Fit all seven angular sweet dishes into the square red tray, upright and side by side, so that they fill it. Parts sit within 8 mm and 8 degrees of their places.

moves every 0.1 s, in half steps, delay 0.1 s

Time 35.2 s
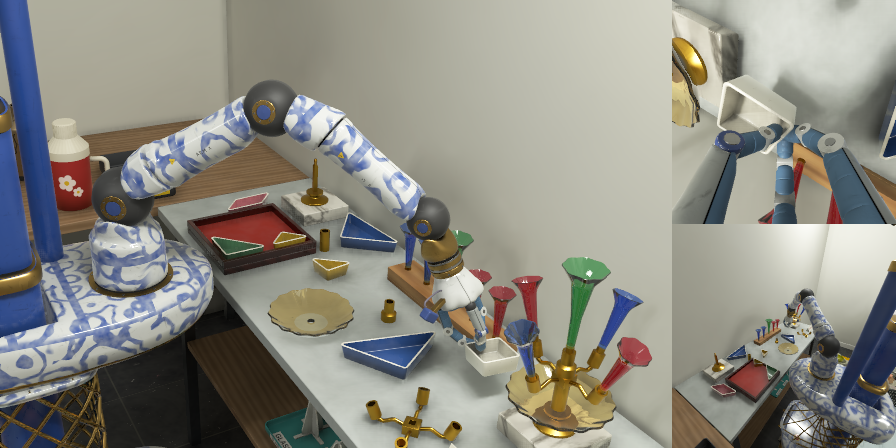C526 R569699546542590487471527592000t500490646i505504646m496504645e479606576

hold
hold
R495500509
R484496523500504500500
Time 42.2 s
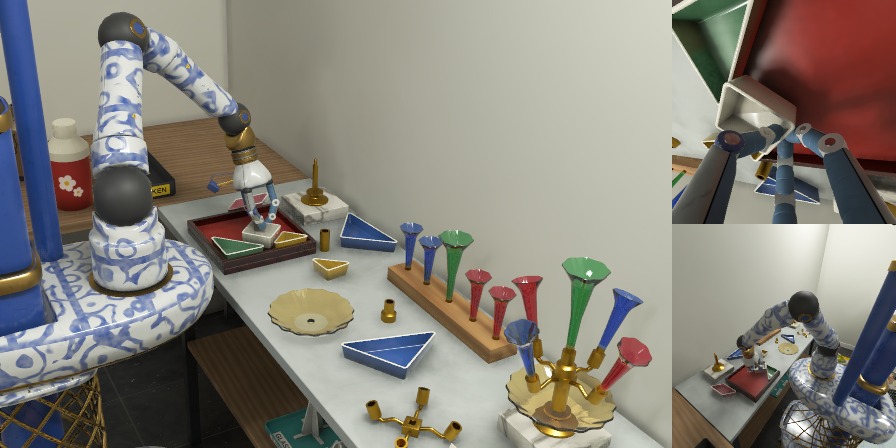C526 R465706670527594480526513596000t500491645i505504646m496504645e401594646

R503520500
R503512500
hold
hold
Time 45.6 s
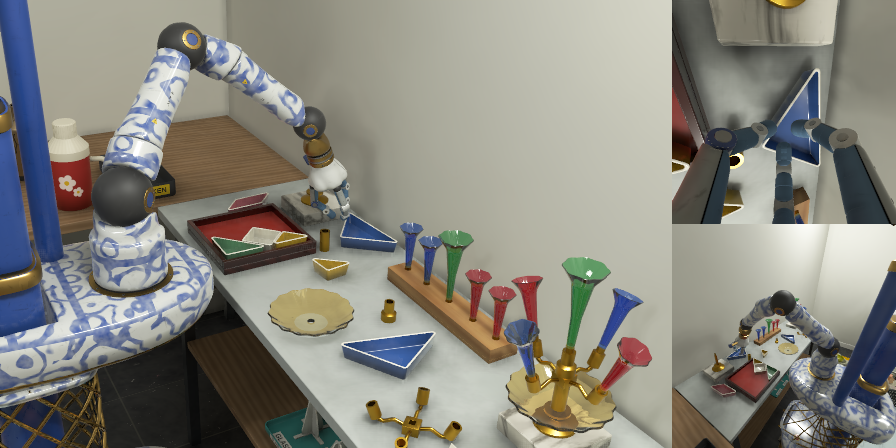C526 R512702681532593516594470486020t500482647i515509646m484509647e428602650

R513512503499512494500
R506508499
hold
R503504500
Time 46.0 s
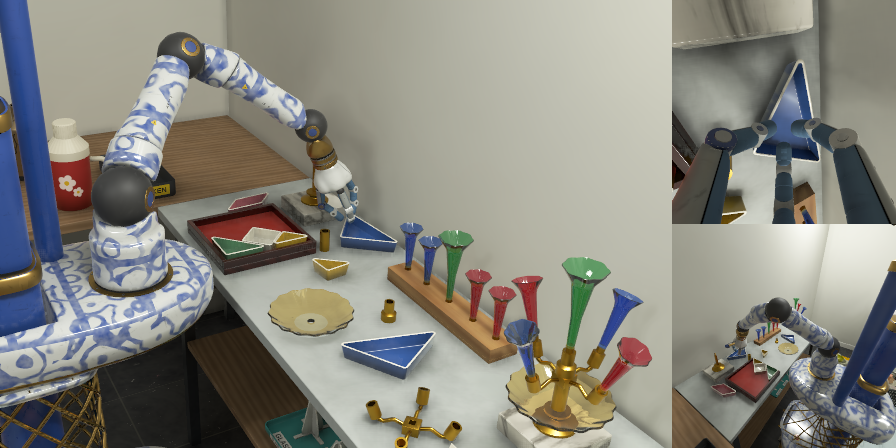C526 R515703681537592513592466479020t500482647i515509646m484509647e428604652

hold
R501508498
R501516493499502502500
R499526492499504502500
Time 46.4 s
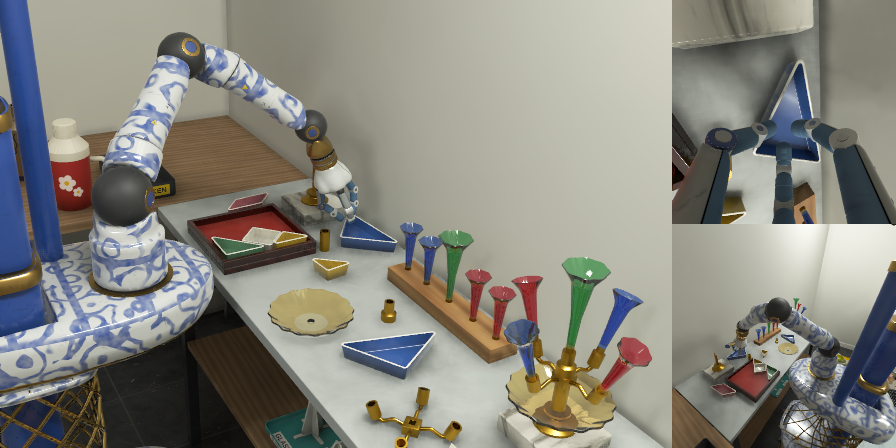C526 R515704681537592513592466479020t500482647i515509646m484509647e428604652

R499536492
R501538493500502500500
R501536496
R501526498
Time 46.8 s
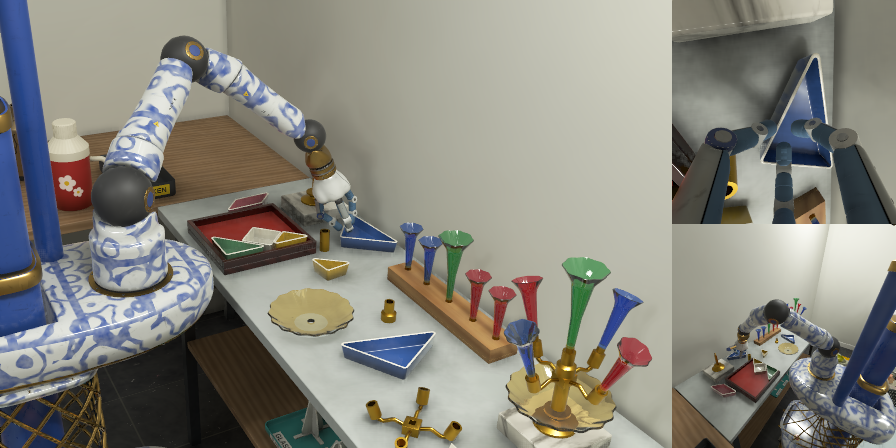C526 R514710680537592512592467477020t500482647i515509646m484509647e429606653

R503518500
R503512500
hold
hold
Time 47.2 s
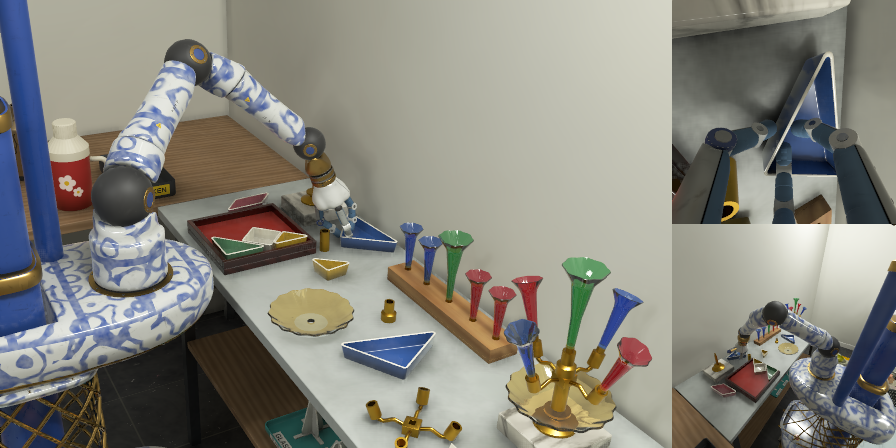C526 R514714680537592512591467477020t500482647i515509646m484509647e431608654

Rt500503500i498499500m503499500
Rt500505500i496498500m504498500
Rt500505500i496498500m504498500
Rt500505500i496498500m505497500
Rt500500499i496498500m505497500
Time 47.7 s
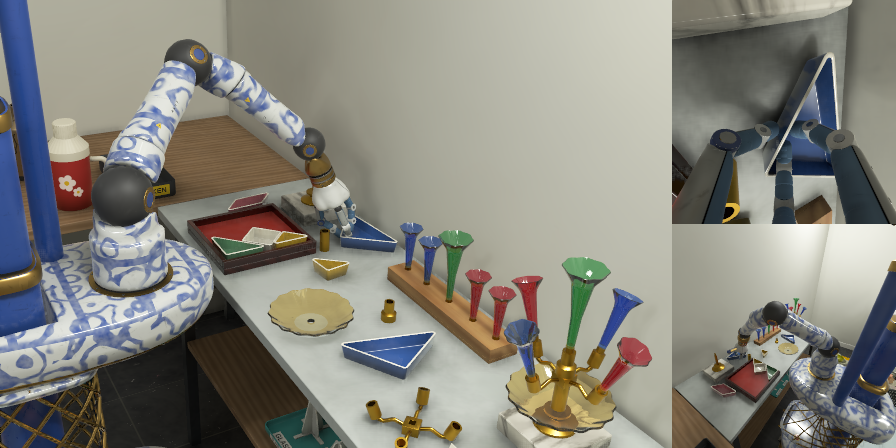C526 R514714680537592512591467477013t500486647i512507647m487507647e430608654

Ri496498500m505497500
Ri495497500m505497500
Ri495497500m505496499
Ri495497499
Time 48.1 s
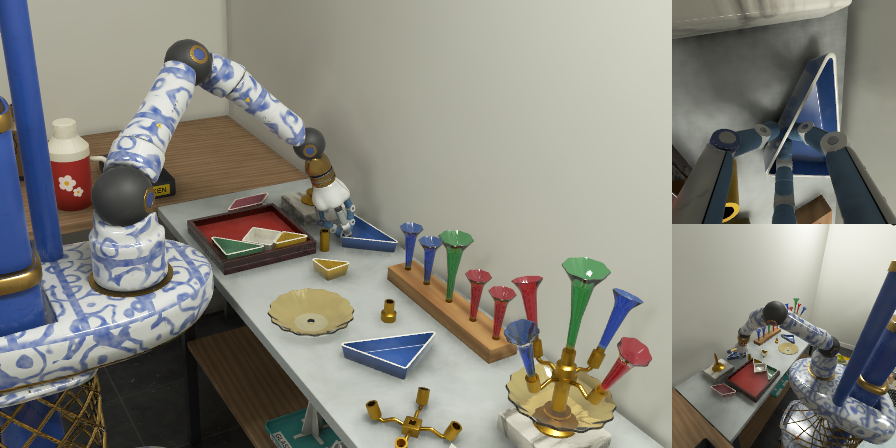C526 R514714680537592512591467477005t500486646i508505647m493505648e431608654

Rt500510495i487493491m514492490
Rt500520489i476486480m525486479
Rt500527483i469482469m533482468
Rt500525484
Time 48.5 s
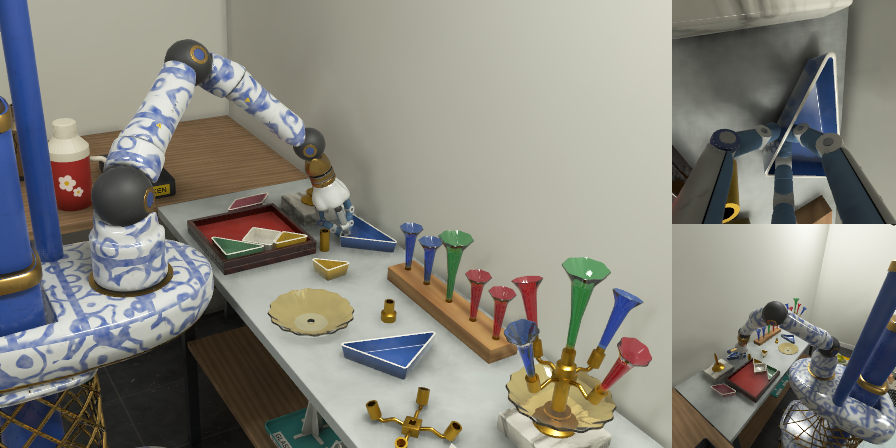C526 R514714680537592512591467477000t500488645i505502646m495502646e431608654

R504498498i470483471m532482470
R504490498
R501476498
R501462498t500524484
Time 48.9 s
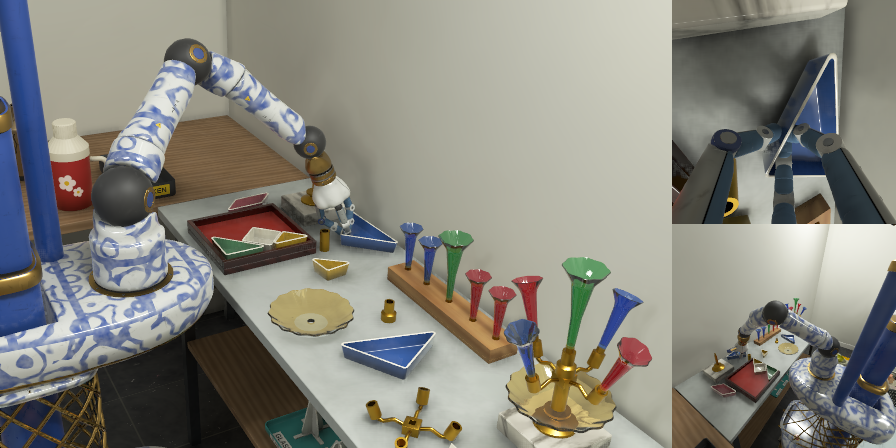C526 R514711680536592512592467477000t500489645i505503646m495503646e430607653

R503448500
R504442498e460482499
R503452500e462488500
R503466500e472490500
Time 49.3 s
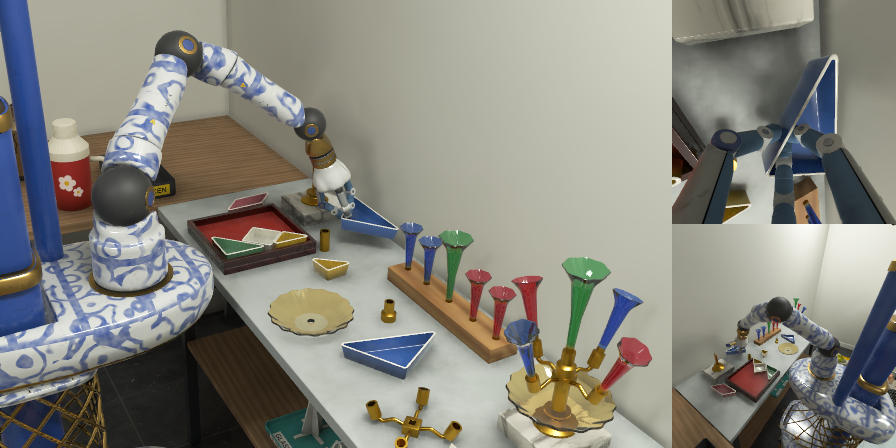C526 R514701680536592512592467477000t500489645i505503646m495503646e426603652

R504484498e479496501
Re482500503
hold
hold
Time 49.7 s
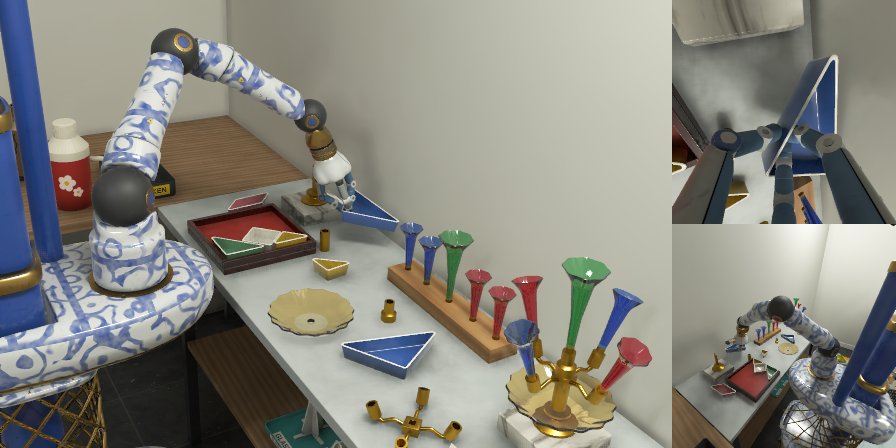C526 R514697680536592512592467477000t500489644i505503646m495503646e425602651

R489500501498502499500
R473494502
R451486504500502497500
R432482505501502496500
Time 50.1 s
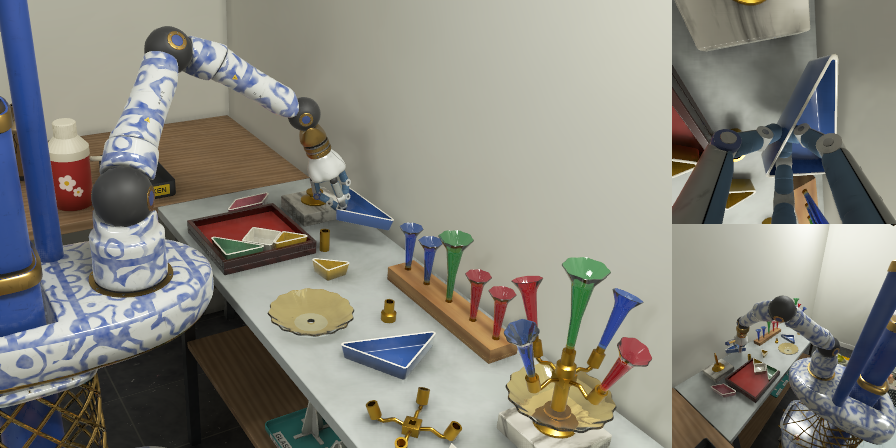C526 R510696680537592511591466476000t500489644i505503646m495503646e421601651

R411480508498504496500
R396482509497504495500
R390486509497504495500
R391494508498506496500
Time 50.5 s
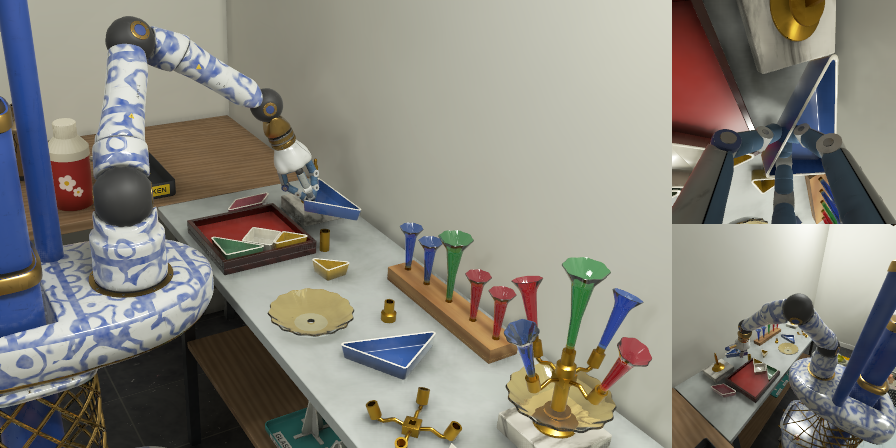C526 R486691682541591509589462474000t500489644i505503646m495503646e398595646

R398506508498506496500
R410520507498504496500e392534491
R431532506498502496500e416538499
R453538504498502499500e443534503
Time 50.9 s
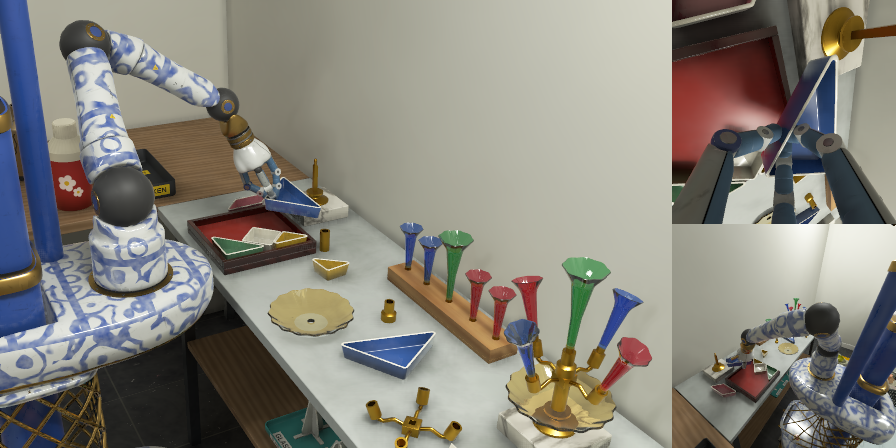C526 R468694684544590508587460472000t500489644i505503646m495503646e382597643

R477538500
R493532499
R501518498500500500500
hold
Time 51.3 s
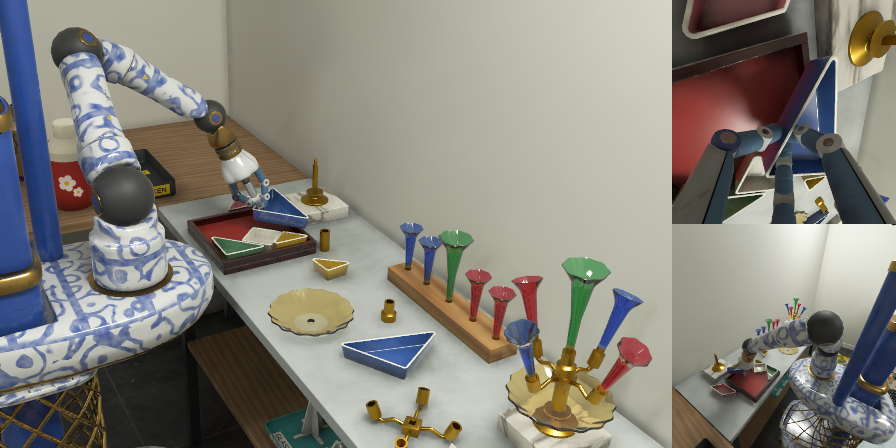C526 R463701684544589507587459472000t500489644i505503646m495503646e377601644

hold
hold
R501508498500502497500
R500514497501502496500
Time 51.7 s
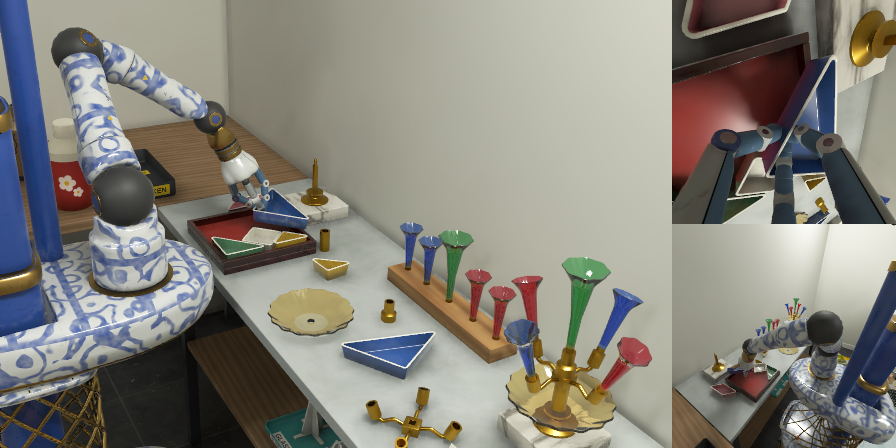C526 R463701684544589507587459471000t500489644i505503646m495503646e377601644

R498522499501500496500
R500528497500500497500
R500532497500500497500
R502532497
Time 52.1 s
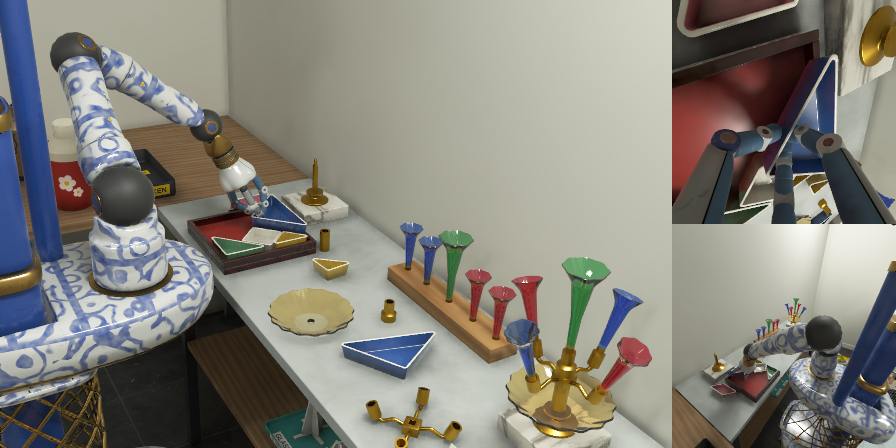C526 R462706684547588507585457471000t500489644i505503646m495503646e376604646

R507528495
R508522493
R507514495
R505508497
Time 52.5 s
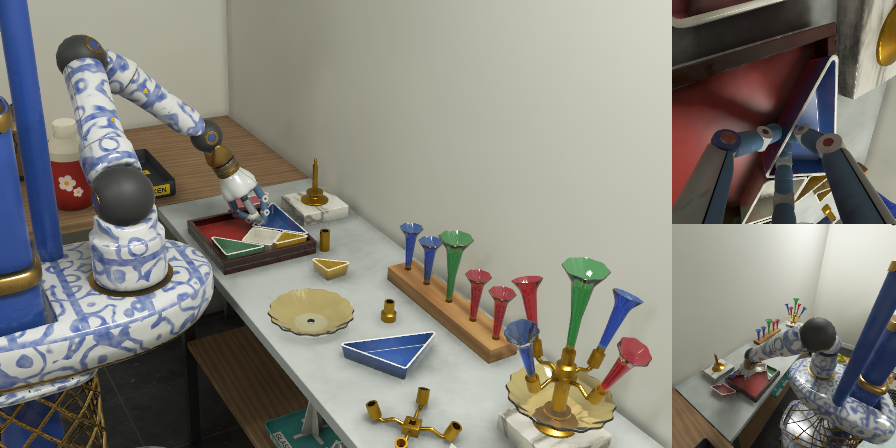C526 R463711683548588507585456471000t500489644i505503646m495503646e378606648

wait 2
R505508497t500521487i473484475m529483474
Rt500511494i486491488m515491487
Rt500498501i503501498m497501498
Rt500494503i509505501m490505501
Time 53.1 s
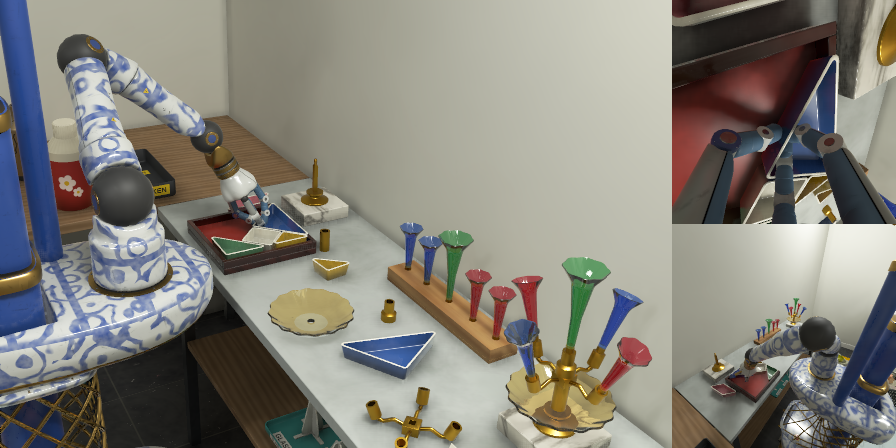C526 R463711683548588507585456471000t500489644i505504645m495504646e378605648

R505506497t500493503
Rt500494502i508503502
Rt500494502i504501501
Rt500494502i501500500
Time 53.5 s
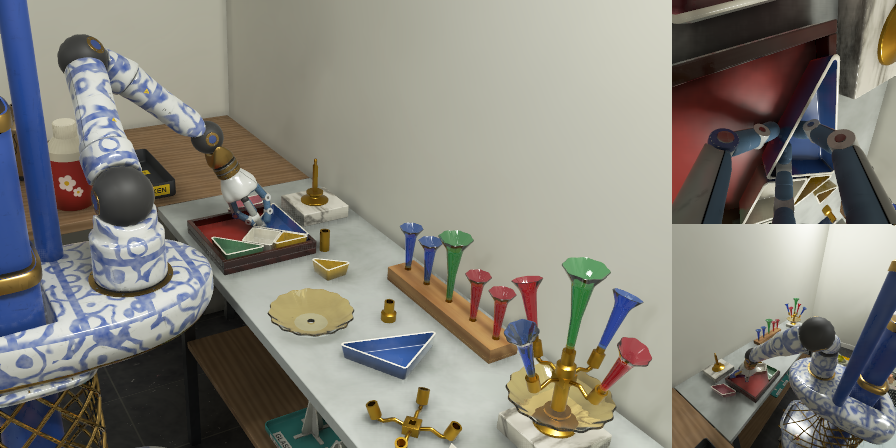C526 R463711683548588507585456471016t500485646i514508647m486508647e378605649

R502500497t500494502
R502492497
R502480497500502503500t500495502
R505468494502502504500t500500501
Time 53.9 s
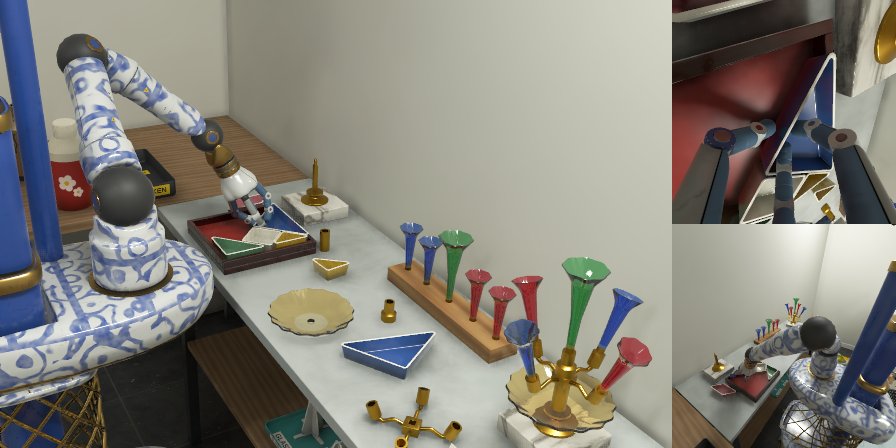C526 R463709683548588507585456470020t500480647i515508647m485508647e378605648

R515462478507506508500t500501499i501501500
R525464459515512517500t500502499
R538476436521518525500
R549490413525524533500e614418440
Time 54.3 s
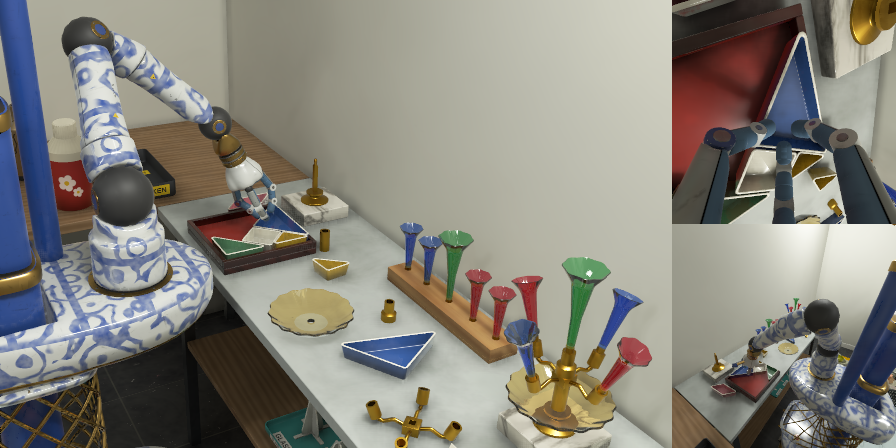C526 R467701674538592512586470459020t500481647i515509647m485508647e390590639

R554496400525532533500e617434437
R557500394522536527500e592458446
R556504391513538518500
R556506391505540509500
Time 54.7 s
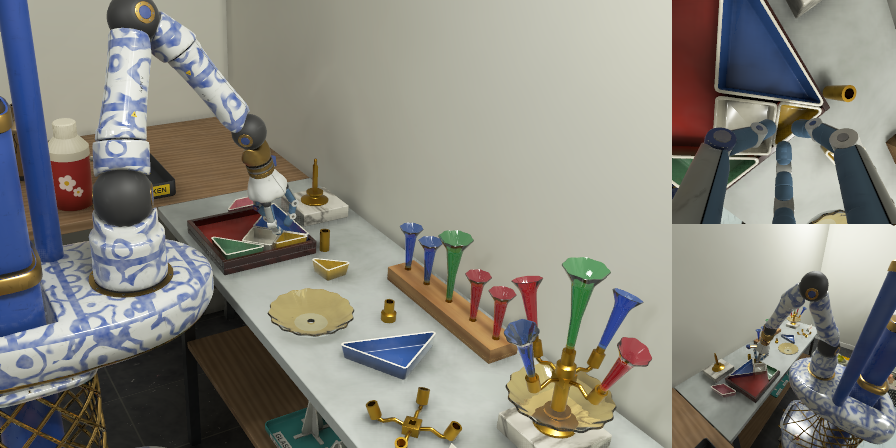C526 R478700652523595520576495436020t500482647i516509647m485508647e414579627

R556506391502542504500
R555506393500542503500
R557506394499540502500e526504503
R557506394499540502500e528508507
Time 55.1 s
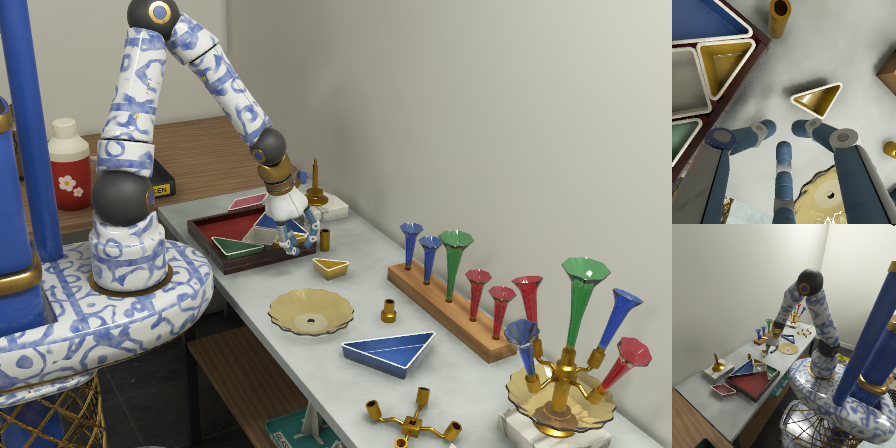C526 R490700629526596514553498415020t500482647i516509647m485508647e423579625

R556506391500542500500e533510503
R556504391501542498500e536510500
R557504394501542498500
R555506396500542500500
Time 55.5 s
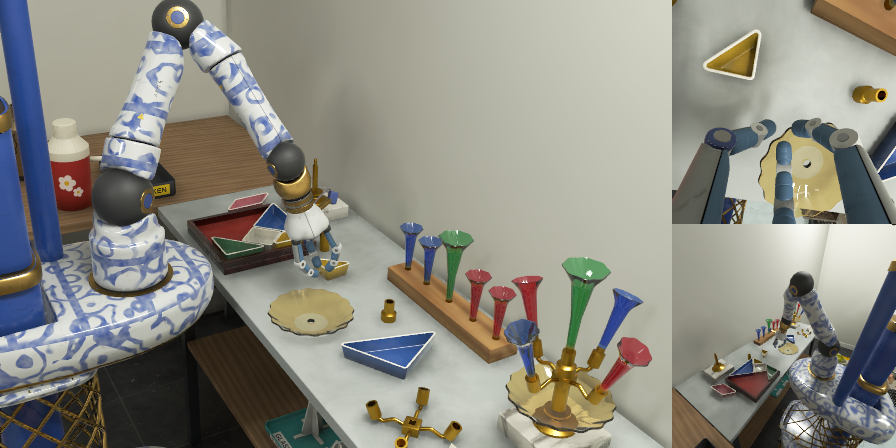C526 R500700608529595508528499404020t500482647i516509647m485508647e432582625

R557504394501540498500
R558504393502540497500
R558506393504540498500e554526490
R557508394507540501500e562534486
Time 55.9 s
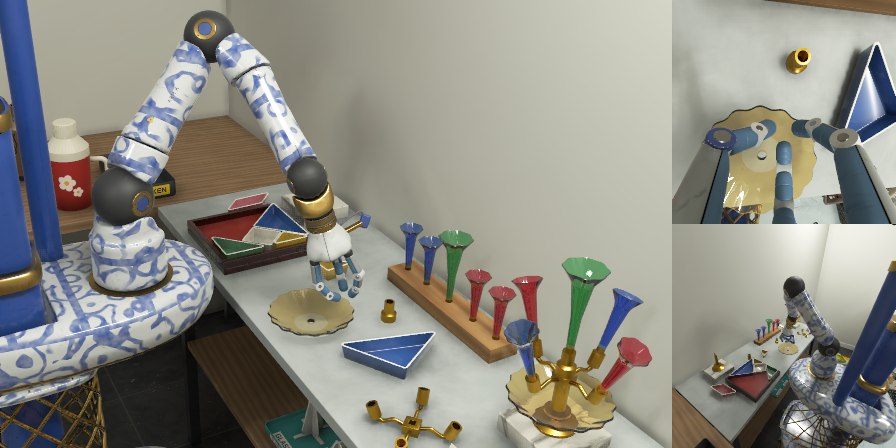C526 R513701582531595500494502400020t500482647i516509647m485508647e451589623

R558508393513540506500
R559510391522538515500
R557512397528534520500
R550512409528530522500
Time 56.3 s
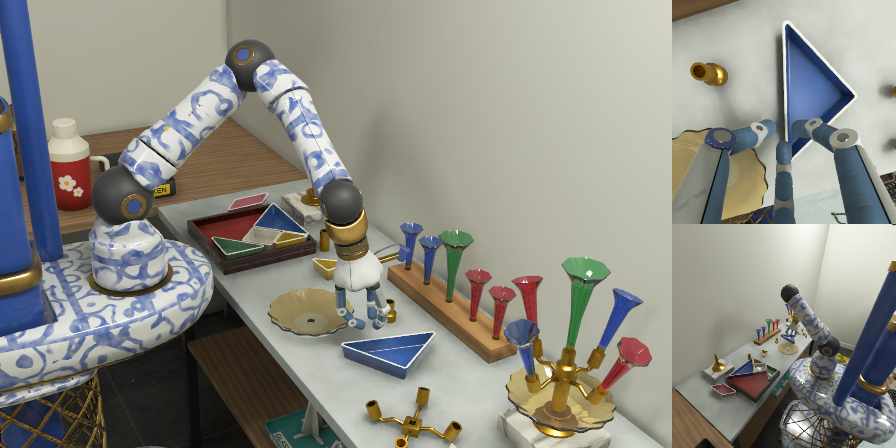C526 R524702562523597505469512406020t500482647i516509647m485508647e467598615

R537508428525524520500
R526506449519516515500
R517504470511510509500
R510502488503504502500e499500502
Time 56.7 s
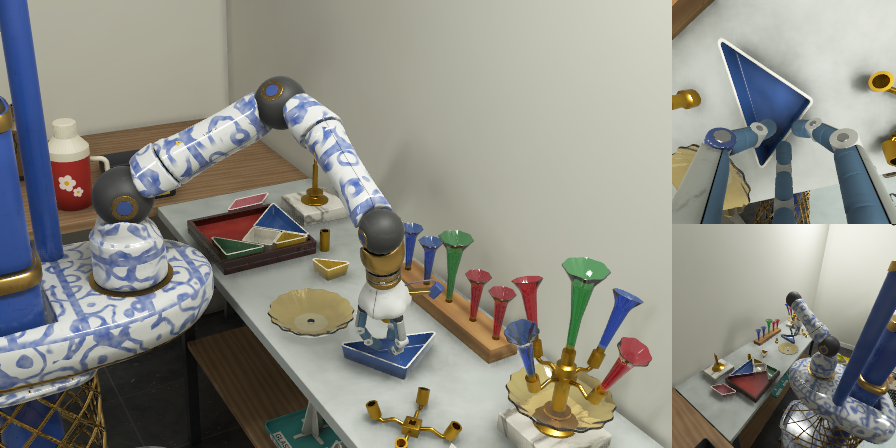C526 R530703549511598518452521415020t500482647i516509647m485508647e481610597

hold
hold
hold
R500512497
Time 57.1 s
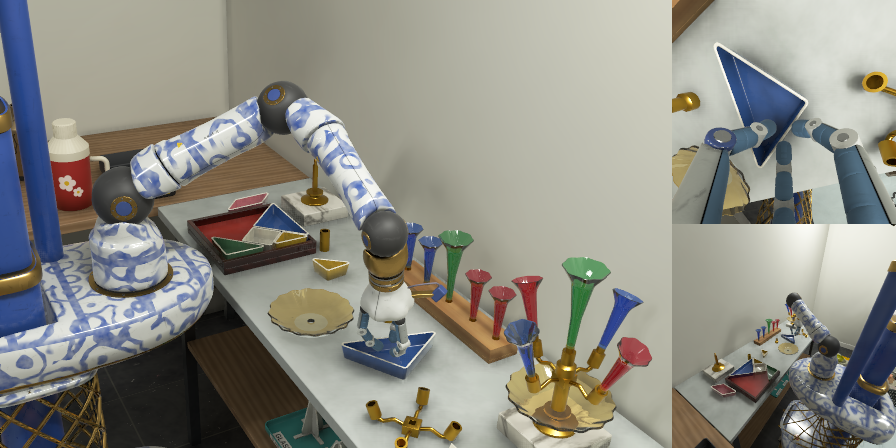C526 R530703548511598518451521415020t500482647i516509647m485508647e482612596

R495520496500502500500
R492530494
R492538494500502500500
R497538495500502500500
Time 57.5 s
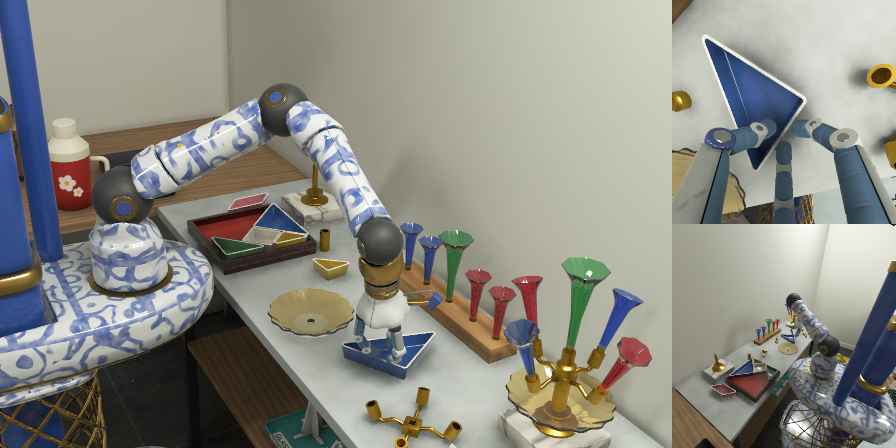C526 R529707547511598518450521416020t500482647i516509647m485508647e483613596

R500534497
R501524498
R504514498
R504508498
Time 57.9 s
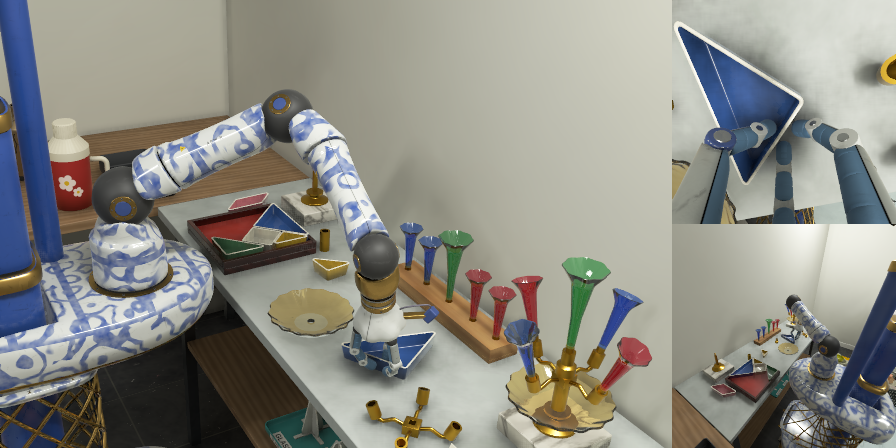C526 R528713547511598518450521416020t500482647i516509647m485508647e484616595

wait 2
Rt500503500i498498500m503498500
Rt500506500i496497500m505497500
Rm505497500
Rt500506500i495498500m505497500
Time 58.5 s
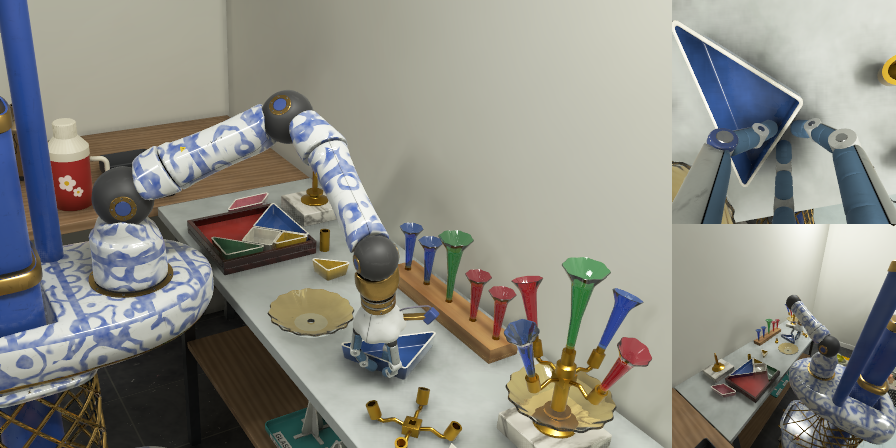C526 R528714547511598518450521416013t500485647i513507647m488507647e485616595

Rt500500499i495498500m505497500
Ri495498500m506497499
Ri495497500
Ri495497500m504497499
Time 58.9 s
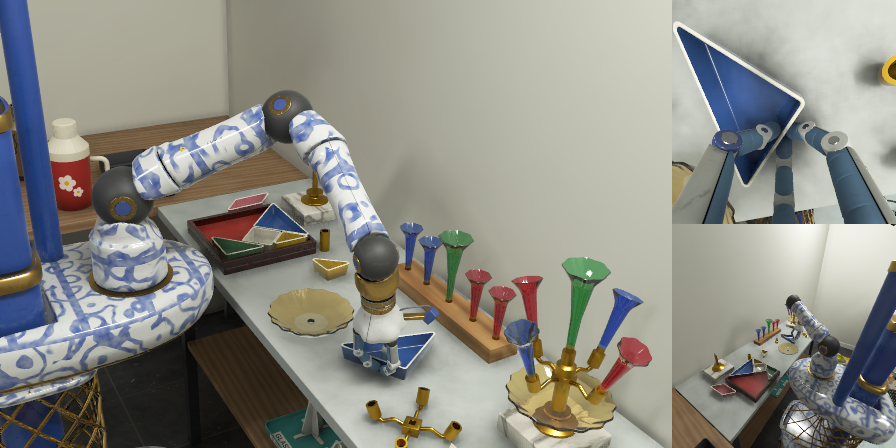C526 R528714547511598518450521416006t500486647i509505647m493505648e485616595

Rt500505498i493496496m508495495
Rt500516492i481489485m520488485
Rt500525485i471484473m531483472
Rt500526483i469483470m533482468
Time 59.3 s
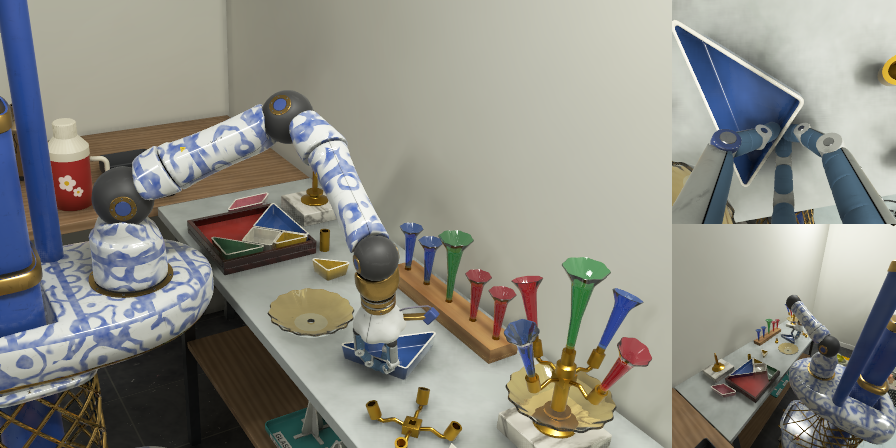C526 R528714547511598518450521416000t500488646i505502646m495503647e485616595

Rt500526483
R504498498i470483471
R504490498
R503476500
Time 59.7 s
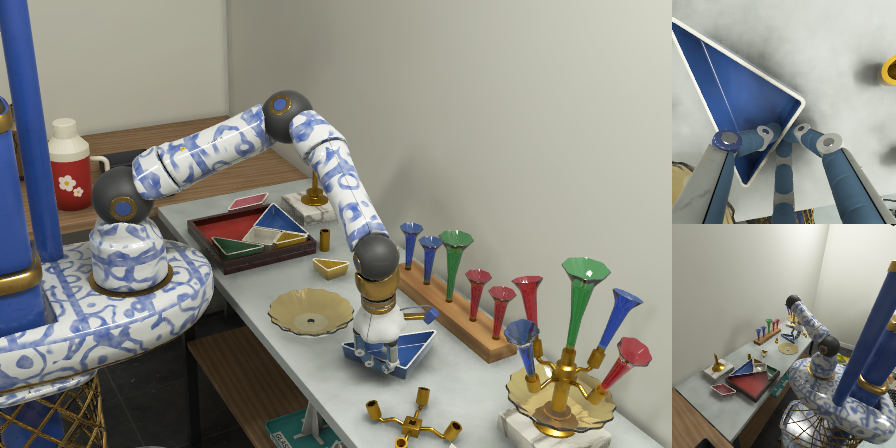C526 R528713547511598518450521416000t500489645i505503645m495503646e484615595

R503462500
R504446498e477462520
R504442498
R504452498
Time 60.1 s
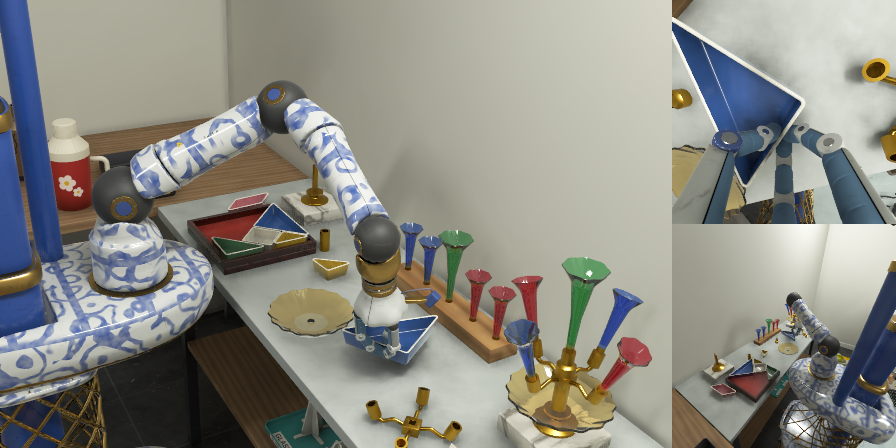C526 R528703547511598518450521416000t500489645i505503645m495503646e482612596

R504468498
R506484499
hold
hold
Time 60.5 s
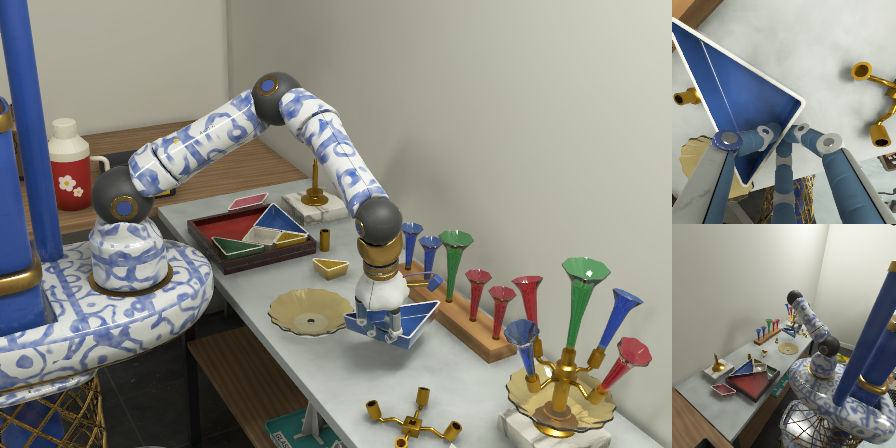C526 R528697547511598518450521416000t500489645i505503645m495503646e480608596

hold
R495500509
R486496524500498500500
R475492544
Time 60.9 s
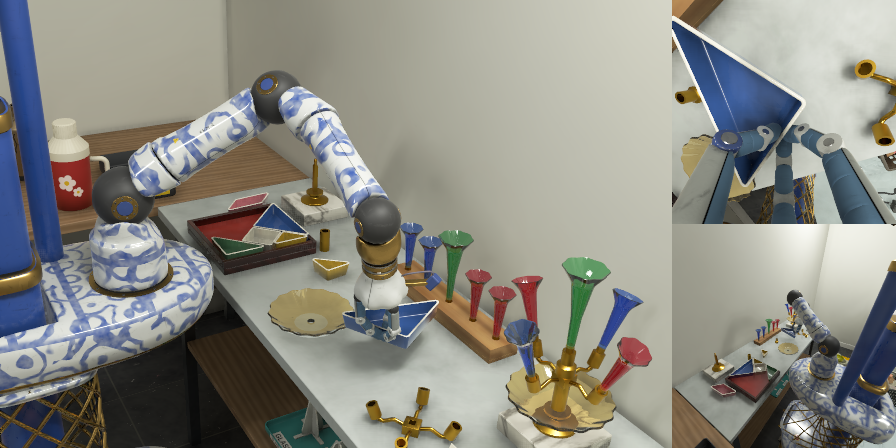C526 R527697549511598518450521416000t500489645i505503645m495503646e480607597

R464490564500496500500
R453486581500494500500e434446573
R445482592499494502500
R443482597500494503500
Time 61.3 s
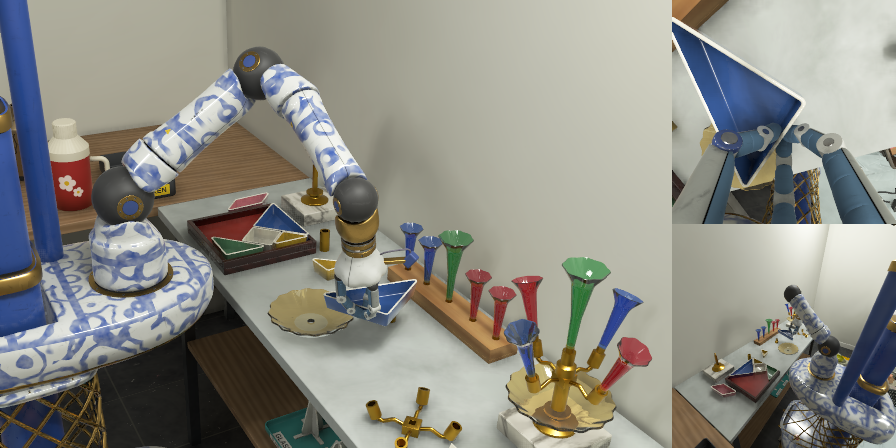C526 R517694564511598518453521414000t500489645i505503645m495503646e471599608

R443484597500494503500
R442488595500494503500e397450558
R443492597502494501500e393458553
R443496597502494501500
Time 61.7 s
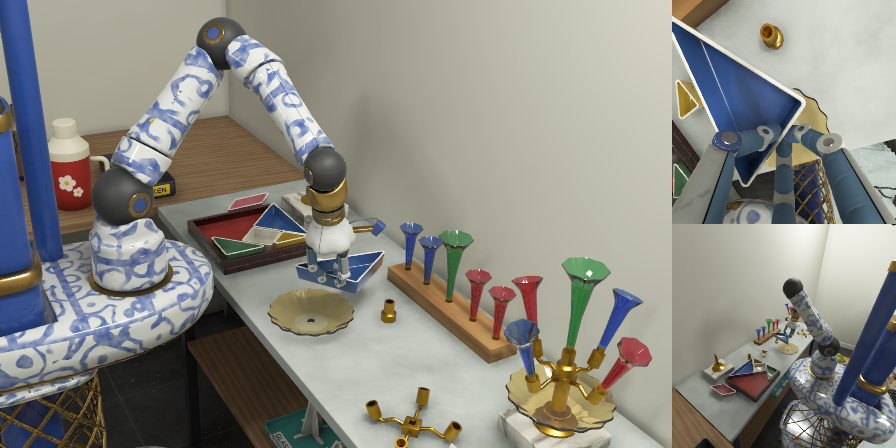C526 R504691585510598517456520412000t500489645i505503645m495503646e453589620

R441498599500494503500
R443500597500494503500
R443502597500494503500e387482530
R443502597502494501500e388490531
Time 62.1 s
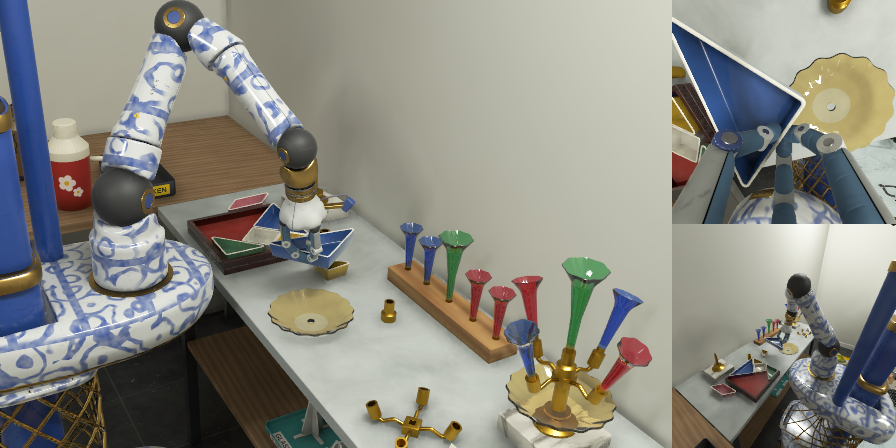C526 R490690607509598517460519410000t500489645i505503645m495503646e432583628

R443502597502494501500e388496525
R443502597500492500500e388502521
R443504597499492502500e391510518
R443506600502494501500e398516516
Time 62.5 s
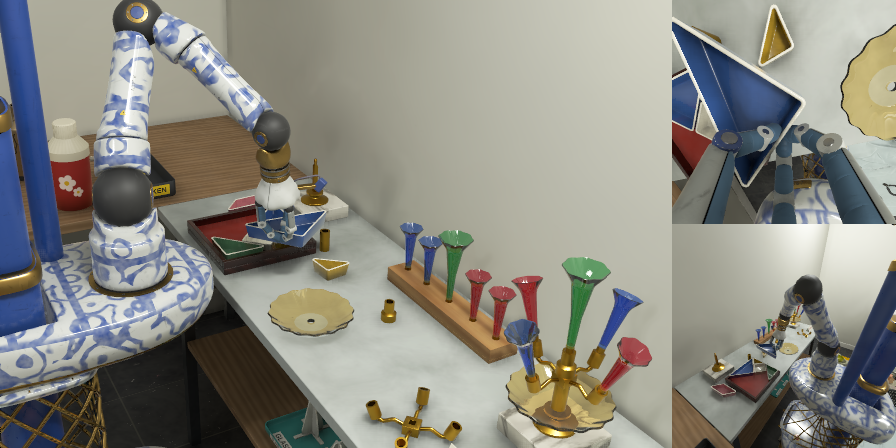C526 R476690628508598517464518408000t500489645i505503645m495503646e412583633

R443510597502494501500e405522513
R444516596502494501500
R444524596502494501500
R444528596502494501500
